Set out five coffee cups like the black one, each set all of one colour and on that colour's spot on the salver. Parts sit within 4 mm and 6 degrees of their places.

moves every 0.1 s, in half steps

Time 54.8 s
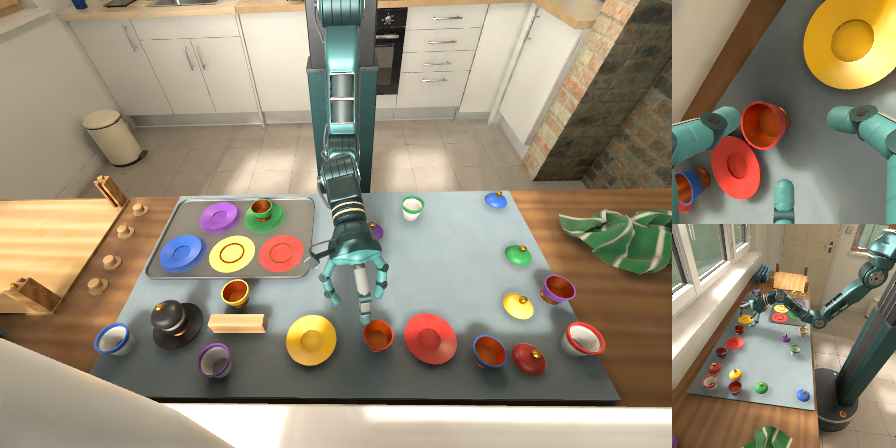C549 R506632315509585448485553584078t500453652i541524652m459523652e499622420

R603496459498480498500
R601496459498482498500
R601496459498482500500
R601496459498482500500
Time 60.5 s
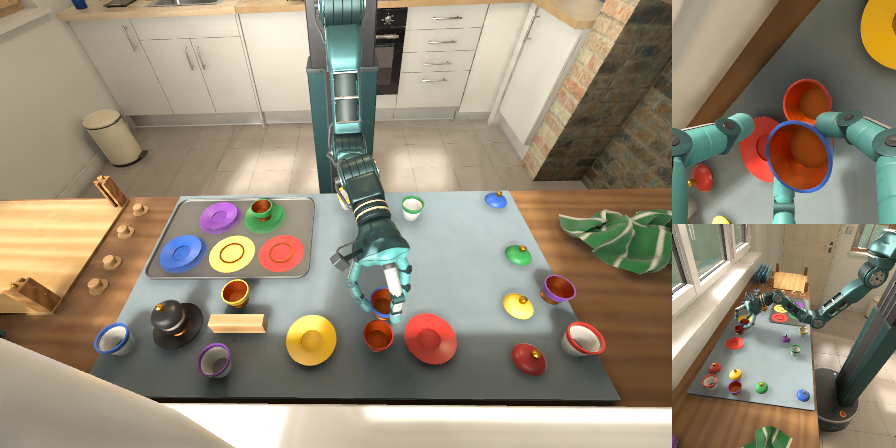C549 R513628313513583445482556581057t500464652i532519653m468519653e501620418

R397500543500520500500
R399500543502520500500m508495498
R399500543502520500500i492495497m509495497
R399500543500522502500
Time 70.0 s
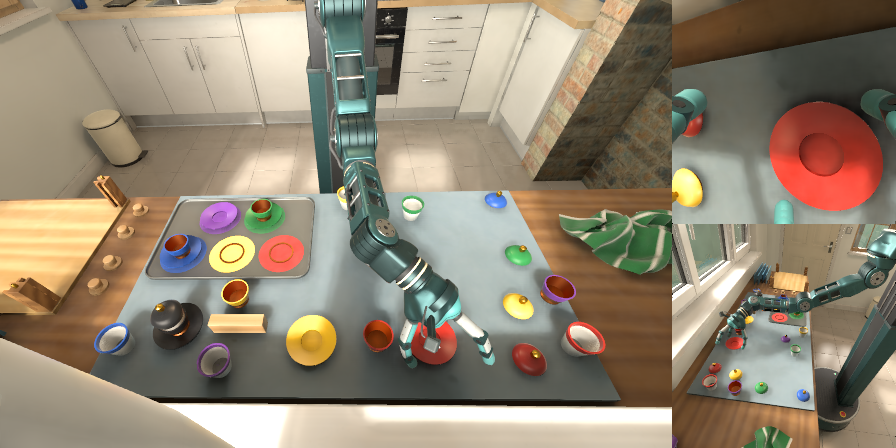C549 R543644301537588471431547555132t500426653i564537652m436537652e505593393

R498512500t500502500i498499500m502499500
R498506500t500503500i496497501m504498501
Rt500499500i502501500m499501500
hold
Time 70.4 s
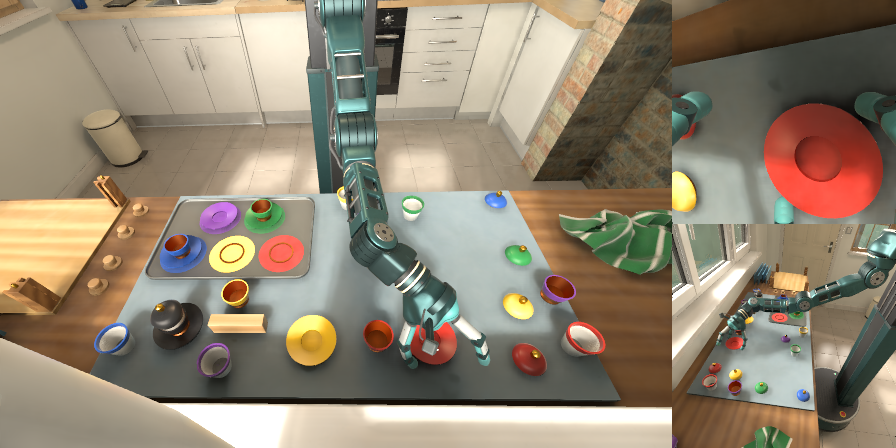C549 R543646301537588471431547555123t500430653i560535653m439535653e505592392

Rt500501500i498499500m501499500
Rt500501500i498499500m501499500
Rt500505501i493496501m506496501
Rt500503500i498499500m503498500
Ri497498500m503498500
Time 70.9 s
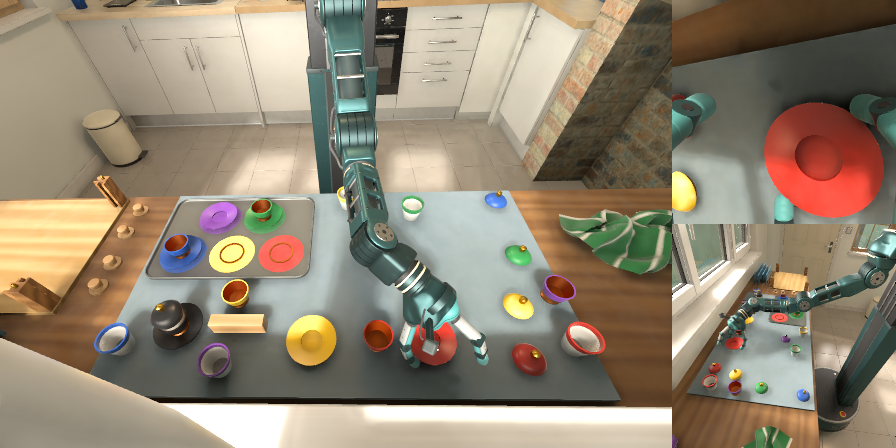C549 R543646301537588471431547555117t500433653i557533653m442533653e505592392

Rt500505500i493496500m506496500
Rt500508501i489494501m510494501
hold
Rt500499499i501501499m499501499
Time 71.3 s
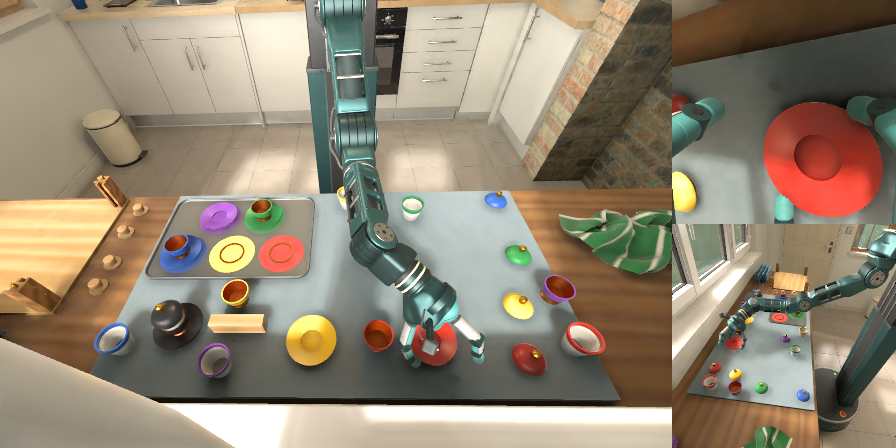C549 R543646301537588471431547555109t500440654i555532653m444532653e505592392

R500500500i500500499m500500499
R500502500t500499499i494497500m505497500
Rt500506501i489493501m511493501
R500502500t500508501i487493501m513493501
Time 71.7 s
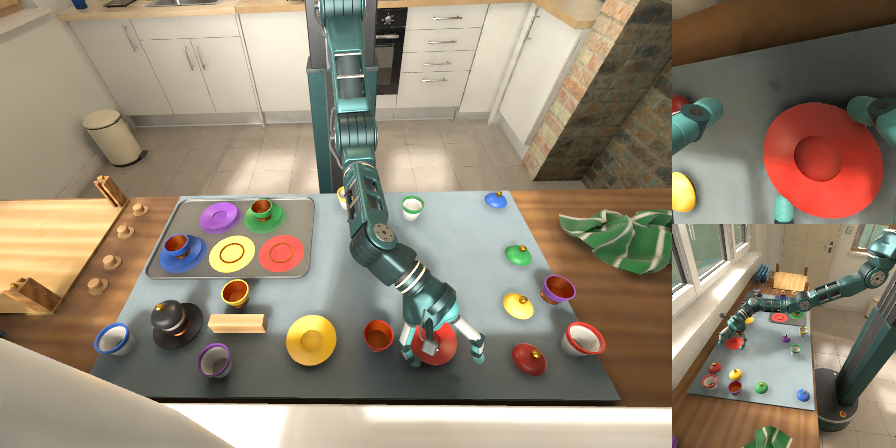C549 R543646301537588471431547555108t500440653i555532653m444532652e505592392

hold
hold
R500480502
R498454504
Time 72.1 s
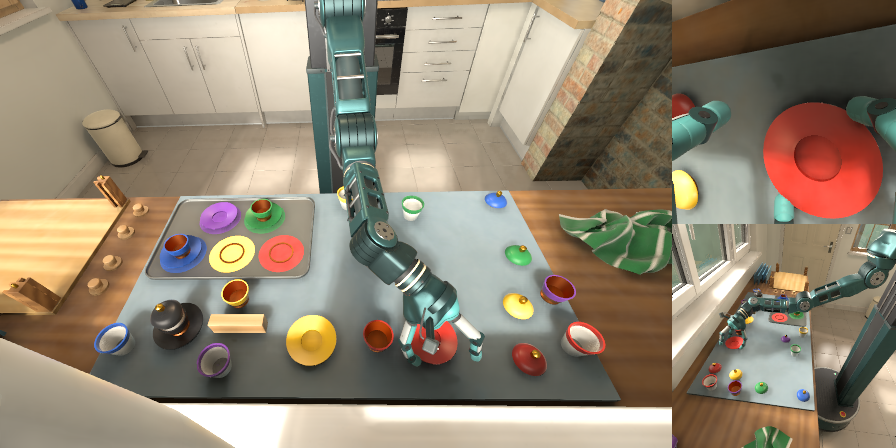C549 R543644301537588471431547555105t500445653i554531653m444532653e505593393

R486428510
R471416521500502500500t500494499i499499500m503499500
R447426537500504500500
R427444550500504500500m504498500
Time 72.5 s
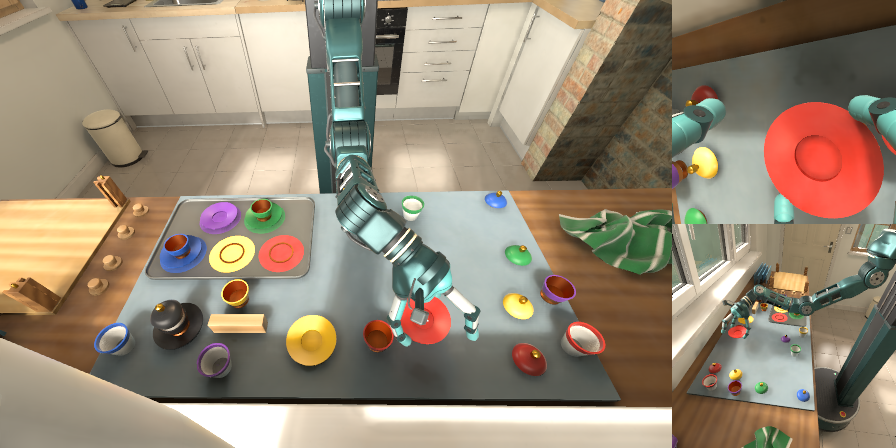C549 R535629306536588470432547556110t500440653i556532653m444532652e502600397

R414470560i497498500
R408488563500502500500i496498500m505497500
R406504565502504500500
R408510565i495497500m505497500
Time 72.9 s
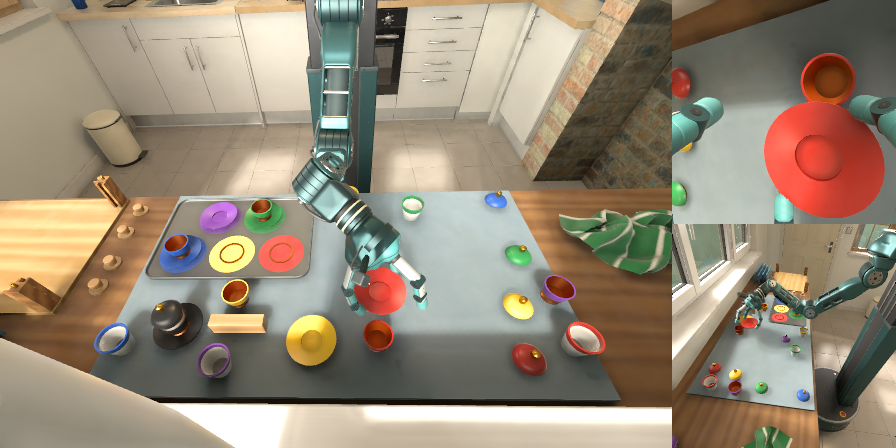C549 R516627319535588469434547558110t500439652i556532652m445532652e493610406

R408512565502502500500i494497500m505497500
R408514565500502500500m506497500
R408514565500504500500i493496500
R408514565500504500500m507496500
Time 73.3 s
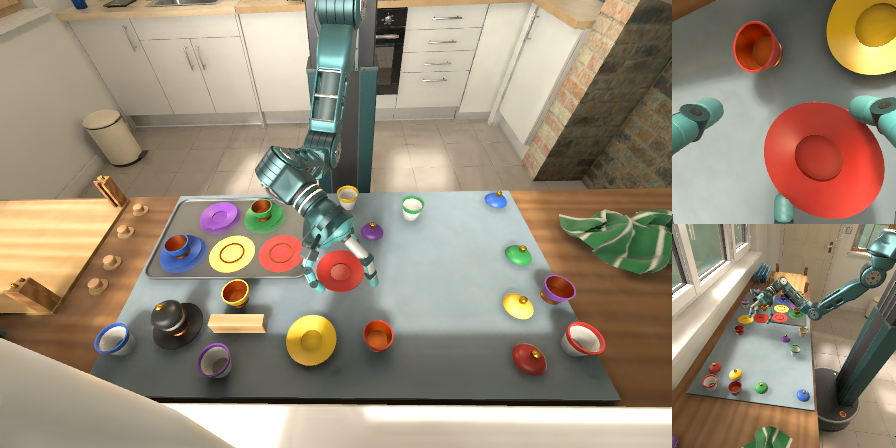C549 R497630332534588468435547560110t500439652i556532652m445532652e485617416

R408512565500506500500i493496500
R408512565502508500500i493496501
R408514565502510500500i492495501m508496501
R410518564502512500500
